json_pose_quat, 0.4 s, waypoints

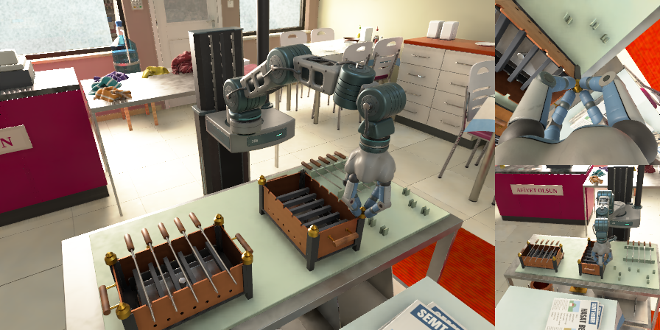R 726 -29 148, 0 0 -100, 100 0 0, 18, tips 0 -18 157, 18 0 156, 0 19 157, -19 0 157. Base. Camera 1156 -561 623, -78 40 -49, 48 88 -3
{"arm": {"position": [0.726, -0.029, 0.148], "rotation": [0.001, -0.706, -0.708, -0.001], "gripper": 0.018, "thumb": [0.000, -0.018, 0.157], "index": [0.018, 0.000, 0.156], "middle": [0.000, 0.019, 0.157], "ring": [-0.019, 0.000, 0.157]}, "base": [0.000, 0.000, 0.000]}

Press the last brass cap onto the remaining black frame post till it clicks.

{"arm": {"position": [0.726, -0.029, 0.154], "gripper": 0.025, "thumb": [0.000, -0.021, 0.157], "index": [0.021, 0.000, 0.158], "middle": [0.000, 0.022, 0.157], "ring": [-0.021, 0.000, 0.157]}, "base": [0.000, 0.000, -0.001]}
